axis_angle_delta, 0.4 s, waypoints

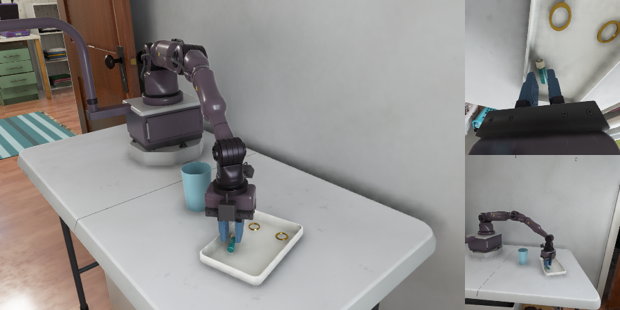R 563 -107 779, 0 0 -100, 69 73 0, 19. Camera 1134 -461 1246, -77 49 -40, 54 84 -2

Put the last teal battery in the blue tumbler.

position: 0.0 0.0 -2.2; rotation: -0.06 -0.99 0.12 0.1
